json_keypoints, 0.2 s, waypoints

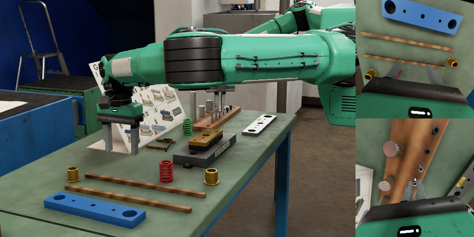R 598 -347 55, 0 0 -100, -87 -50 0, 10. L 595 371 122, 1 0 -100, 100 0 1, 68. Base. Camera -46 1349 513, 42 -87 -26, -90 -43 -3
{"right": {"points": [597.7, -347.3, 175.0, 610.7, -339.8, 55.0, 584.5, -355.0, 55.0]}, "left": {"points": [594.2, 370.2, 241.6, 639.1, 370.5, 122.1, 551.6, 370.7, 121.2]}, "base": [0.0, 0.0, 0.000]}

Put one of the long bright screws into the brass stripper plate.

{"right": {"points": [597.1, -345.9, 221.8, 606.1, -340.2, 101.9, 588.7, -350.2, 101.8]}, "left": {"points": [595.2, 370.4, 241.6, 639.3, 370.6, 121.7, 551.7, 370.7, 121.5]}, "base": [-0.6, 0.0, 0.000]}
